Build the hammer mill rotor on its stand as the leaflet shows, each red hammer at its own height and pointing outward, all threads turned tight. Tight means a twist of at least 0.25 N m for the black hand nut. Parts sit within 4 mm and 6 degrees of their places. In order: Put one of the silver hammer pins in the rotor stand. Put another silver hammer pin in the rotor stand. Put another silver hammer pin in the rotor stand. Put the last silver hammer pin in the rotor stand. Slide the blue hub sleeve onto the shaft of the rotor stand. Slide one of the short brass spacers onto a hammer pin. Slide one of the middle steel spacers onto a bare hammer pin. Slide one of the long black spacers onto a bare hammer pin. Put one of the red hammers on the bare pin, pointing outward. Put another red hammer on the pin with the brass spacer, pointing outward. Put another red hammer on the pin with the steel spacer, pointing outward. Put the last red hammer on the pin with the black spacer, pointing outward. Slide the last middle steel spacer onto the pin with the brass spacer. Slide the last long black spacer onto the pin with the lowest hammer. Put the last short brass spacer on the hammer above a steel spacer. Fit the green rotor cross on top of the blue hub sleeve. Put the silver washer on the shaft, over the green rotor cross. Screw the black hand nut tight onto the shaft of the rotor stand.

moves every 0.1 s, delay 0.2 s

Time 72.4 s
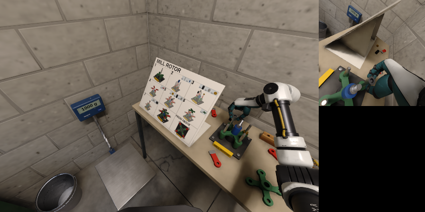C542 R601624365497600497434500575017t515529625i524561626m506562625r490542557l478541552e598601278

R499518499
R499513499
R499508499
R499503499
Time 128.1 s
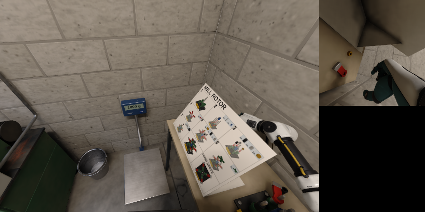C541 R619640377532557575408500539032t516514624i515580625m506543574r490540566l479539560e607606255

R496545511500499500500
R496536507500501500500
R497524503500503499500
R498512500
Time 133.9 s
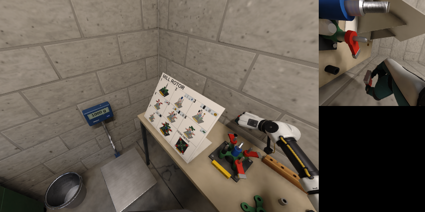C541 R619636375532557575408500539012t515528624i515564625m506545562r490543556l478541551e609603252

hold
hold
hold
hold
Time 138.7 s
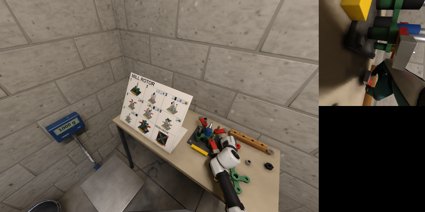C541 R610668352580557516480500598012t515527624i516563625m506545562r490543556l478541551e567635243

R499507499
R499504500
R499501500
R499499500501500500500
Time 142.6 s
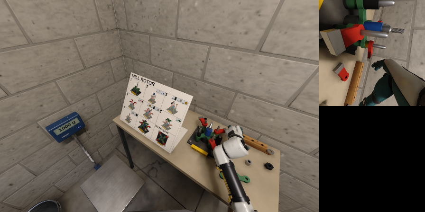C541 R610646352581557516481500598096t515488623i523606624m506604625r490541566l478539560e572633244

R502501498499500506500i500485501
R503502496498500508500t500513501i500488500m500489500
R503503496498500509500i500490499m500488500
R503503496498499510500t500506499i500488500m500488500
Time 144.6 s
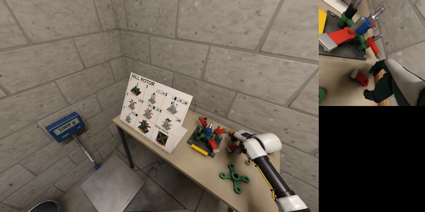C541 R613660350526596506477500597048t515515625i524578625m506578625r490540567l478539560e599617244

R498505503497497510500
R498505504497497509500
R498503504498498508500
R497503504498498508500
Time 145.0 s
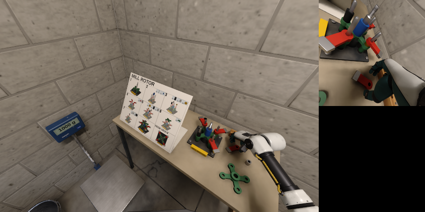C541 R612663351512599503474500597049t515515625i524578625m506579625r490540566l479539560e601615247

R497503503498498507500
R497501503499498505500
hold
R498498500
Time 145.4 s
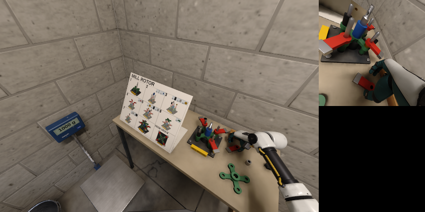C541 R611665353502600500471500596049t515515625i524578625m506579625r490540566l479539560e601614252

R499498499500500500500
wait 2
R498505498500502500500t500507500i500493500m500493500
R497511497500504500500t500512500i500488500m500488500
R497514497499504500500t500512500i500488500m500488500
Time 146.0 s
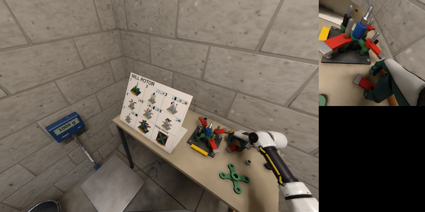C541 R611665353500600500471500596049t515515625i524578625m506579625r490540566l479539560e601614252

R497511499t500511500i500490500m500489500
R498506500t500503499i500498499m500498499l500500499
Rt501506498i500498499m500499499r500500497l501500497
hold
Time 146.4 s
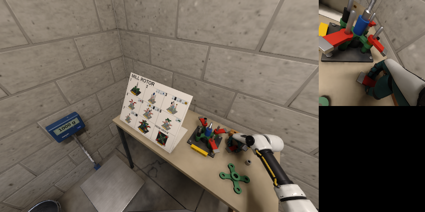C541 R610670352500600499475501597025t515526625i524566625m506566625r490540566l479539560e598616252

Rt501507499i499496500m500496500r500500497
Rm500496499r500500497l501500497
Rt500506499
R499499499r500500497
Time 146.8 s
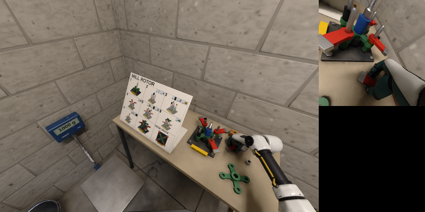C541 R610671352500600499475501597023t515528624i524565625m506566625r490540563l479539557e598616252

R499493499r500501497l500500498
R499482498501501500500
R496468495501503500500
R489456490501506500500r499501499l500501499
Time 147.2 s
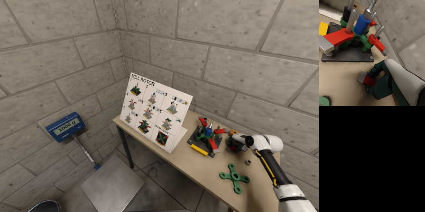C541 R610670352500600499475501597023t515528624i523565626m507565625r490540560l479539555e598616252

R479452487500506500500
R469452488500504500500
R463455491499502500500r500502499l500501499
R460458495499500500500
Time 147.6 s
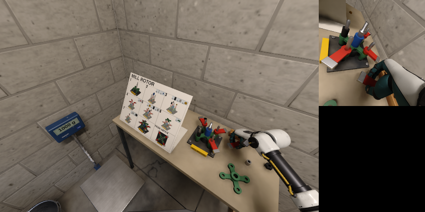C541 R604653348500600500482500598023t515528624i523565626m507565625r490541558l479540553e606610245

R457461498499498500500
R454465499500497501500
R452472503500497501500
R451478508
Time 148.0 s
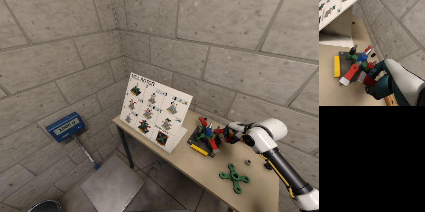C541 R588638346500600500481500598023t515528624i523565626m507565625r490543557l478541552e607609245

R452486514
R455492520499501500500
R456498526499504500500
R458501531500506500500
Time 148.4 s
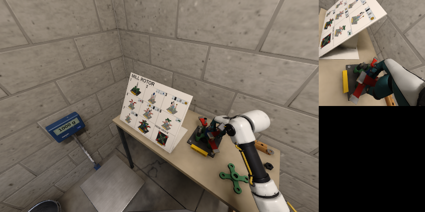C541 R570630350499600500480500598023t515527624i523565626m507565625r490543557l478541552e585624258

R463503529500506500500
R472502523500504499500
R483501514500503499500
hold
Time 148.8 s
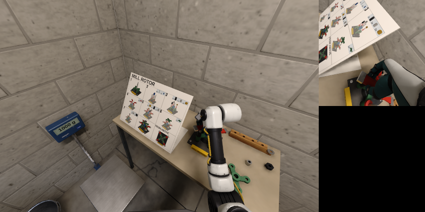C541 R555631361499600499487501599023t515528624i523565626m507565625r490543557l478541552e554629273

hold
hold
hold
R498502500500500501500
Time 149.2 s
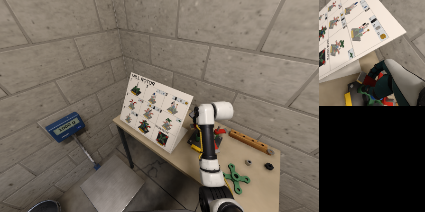C541 R552632364500600499489501599023t515528624i523565626m507565625r490543557l478541552e546628276

R498507500499501503500
R499511500
R500511499
R500510499
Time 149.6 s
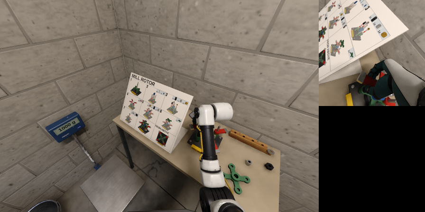C541 R552634364497600498489501599023t515528624i523565626m507565625r490543557l478541552e547628276

R499510499
R498512499
R498515499
R499513499
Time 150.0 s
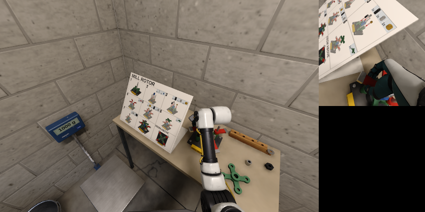C541 R552640364497600498489501599023t515528624i523565626m507565625r490543557l478541552e547629273

R499508499
hold
hold
R499498499
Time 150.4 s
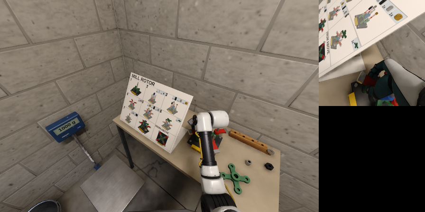C541 R552645364497600498489502599023t515528624i523565626m507565625r490543557l478541552e547630271

hold
hold
hold
hold
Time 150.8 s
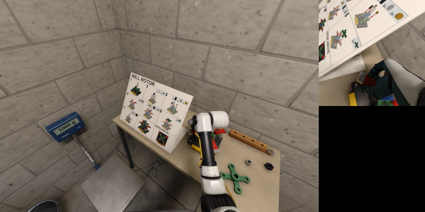C541 R552645364497600498489502599023t515528624i523565626m507565625r490543557l478541552e547630271

R499497498
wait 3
Rt500503499i500498499m500499500
R499495498500500499500t501500500i500499500m500499500
R499486498t500498500i500502500m500502500
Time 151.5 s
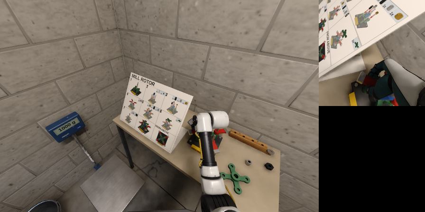C541 R552645364497600498489501599023t515528624i523565626m507565625r490543557l478541552e547630271

R500475497t500496500i500505500m500504500
R505468490500502500500t500490500i500512500m500511500r500500502l500500502
R513467481500505500500t500490500i500512500m500511500r500498504
R523475470500508500500i500508500r500499504l501498505
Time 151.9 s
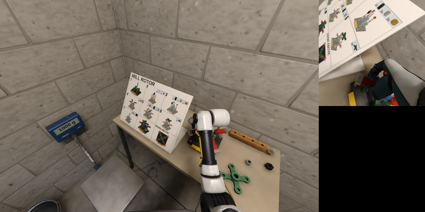C541 R552640364498600498489502599026t515526624i523567626m507567625r490543557l478541552e547630272

R531485463500511499500r500498506
R538495461500513499500r500499505l500499504
R542502464500515499500r500499503l500500502
R544509470500515500500r500500502l500500502
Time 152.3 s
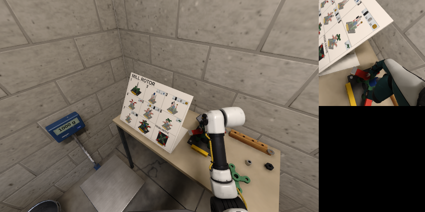C541 R559631355498600499498501600046t515516624i523578626m507577625r490541561l479540556e557631268

R545514476500515500500
R546519480500516499500
R545523484500516499500
R544526487500515500500
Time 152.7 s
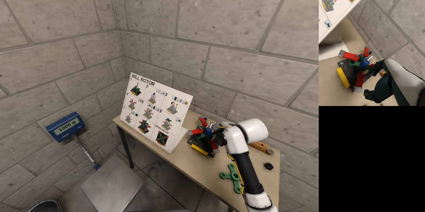C541 R579634341498600500521501598047t515516624i523578626m507578625r490540566l479539559e583627250

R543528489500514500500
R544530489500514499500
R543531490500514499500
R542530491500513499500
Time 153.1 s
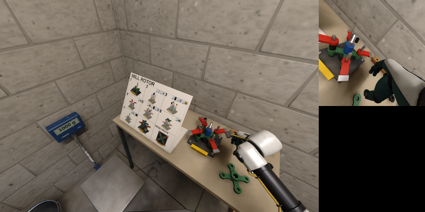C541 R597645335499600500541501591047t515516624i523578626m507578625r490540566l479539559e604613236

R540529492500513499500
R532523493500510499500
R521515495500507499500
R511507498
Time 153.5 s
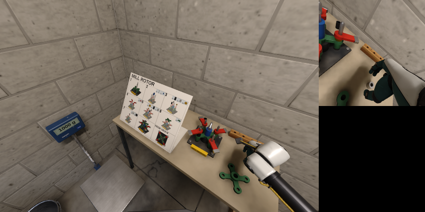C541 R615658332499600500557501582047t515516624i523578626m507578625r490540566l479539559e609607230

hold
hold
R498498500
hold
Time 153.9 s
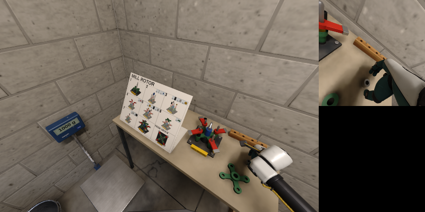C541 R621662330500600500562500578047t515516624i523578626m507578625r490540566l479539559e609607230

R499503500t500512500i500488500m500488500
R500511501501501500500
R500517501t500512500i500487500m500488500
R500518501t500510500
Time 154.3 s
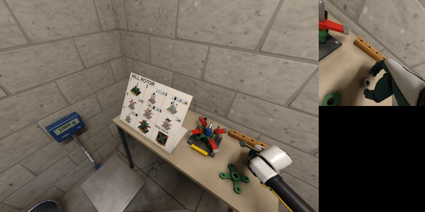C541 R621663330500600500562500578037t515521624i523572626m507572625r490540566l479539559e608607230

R499513501t500503500i500494500m500495500
Rt500504500m500495500
Rt501502499i500498499m500498499
Rt501507498i500498499m500498499r500500497l500500498
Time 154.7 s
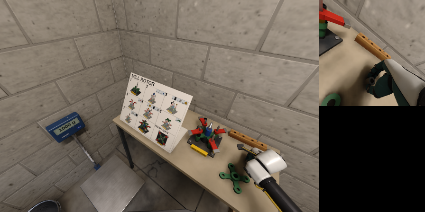C541 R621670331500600501563500578019t515530625i523562626m507564626r490540566l479539559e603614230

Rl501500497
Rt500508498i500496499m499495499r500500497
Rt500506499r500500497l501501497
Rt500505499m500496499r500500497
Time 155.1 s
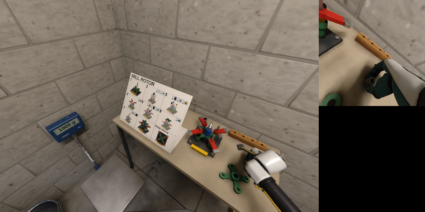C541 R621670331500600501563500578017t515531624i524562625m507564625r490540564l479539557e602614230

Ri499498500
R500499501r500501498l500501499
hold
hold
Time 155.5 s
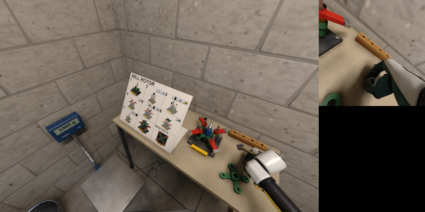C541 R621670331500600501563500578017t515530624i524561625m507563626r490540561l479540555e602614230

hold
R499488501
R496475503499498499500
R488463511499494499500
R480458520499489500500
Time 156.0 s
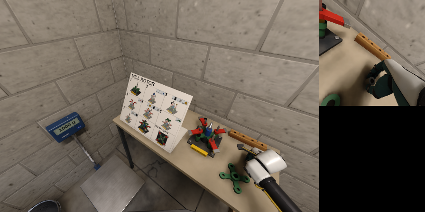C541 R622669331500600501563500578017t515530625i524561626m507563626r490541560l479541554e603613230

R473457529500485500500t500506498
R470460533500483500500t500507498i500497499m500496498l500500499
R467463535500482500500t500508498r499501499
R466466536500482500500r499501498
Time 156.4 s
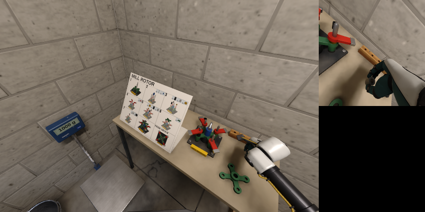C541 R615653338501600500552500586017t515530624i524561626m507563626r490541560l479541554e607609236

R465468537500481500500l500500499
R464470538499480500500
R464475538499480500500
R465481537500481500500
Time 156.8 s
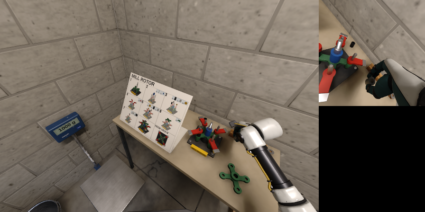C541 R602640352501600500528500596016t515530624i524560626m507563625r490542558l478541553e597617252

R471488530501484500500
R479494521501489500500t500506498
R489497510500494500500t500505499i499498500
R496498502r500500501l501500501
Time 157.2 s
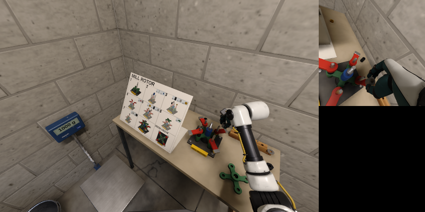C541 R589632366501600499503501600016t515530624i524560626m507563625r490542558l478541553e582620272

Ri499498499
hold
hold
hold
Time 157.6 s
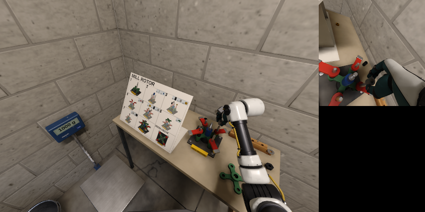C541 R586632369501600499497501600017t515530624i524560626m507563625r490542559l479541553e579620275

hold
R499498498
hold
hold
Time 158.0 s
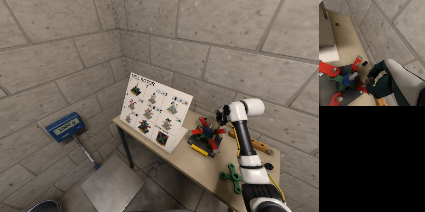C541 R586632369501600499497501600017t515530624i523560625m507563625r490542559l479541553e579620275

hold
R499501499
R499504498
R499508498500500501500
R500510499
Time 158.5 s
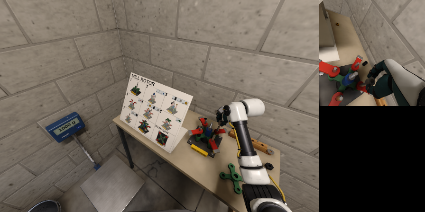C541 R586633369501600499498501600017t515530624i523560625m507563625r490542559l479541553e579620275

R500511499
R499511499
R498512499
R498514499
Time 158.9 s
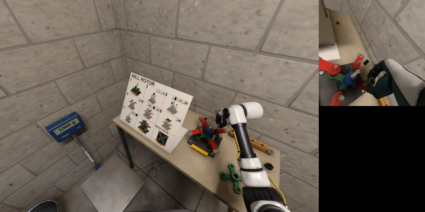C541 R586637369500600499498501600017t515530624i523560625m507563625r490542559l479541553e579621273

R499515499
R499515499
R499511499
R499507499
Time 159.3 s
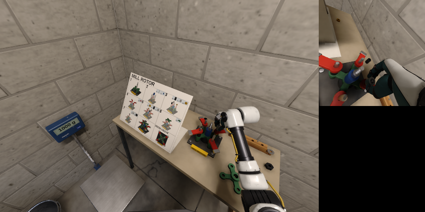C541 R586642369500600499497501600017t515530624i523560625m507563625r490542559l479541553e578622271

hold
R499500499
Ri500499500r500500501
hold
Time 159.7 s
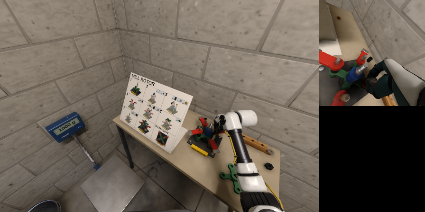C541 R586647369500600499498501600017t515530624i523560625m507563625r490542559l479541553e577623270

hold
Rt500503500i500499500m500498500
R499496499500501500500t500499500i500499500m500499500r500500499
R499487499t500498500i500502500m500502500
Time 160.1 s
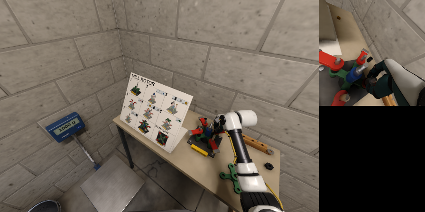C541 R586647369500600499498501600017t515530624i524561625m507563625r490542560l479541554e577623270

R498477500t500496500i500504500m500504500
R496467504t500490500i500513500m500511500r500499502l500499501
R494465509t500487500i500515500m500514500r500500503
R488477523t500490500i500512500m500510500r500501503l500499502
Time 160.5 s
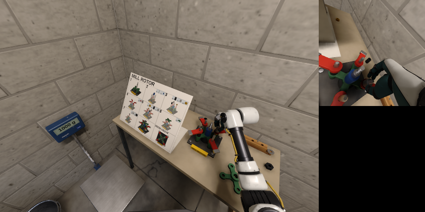C541 R586642369499600499498501600023t515527625i524563626m507566625r490542559l479541554e577623271

R484493534r500501503
R485505533t500499500r500500502l500500502
R491509522501500499500r500500502
R497507509r500499501l500500502
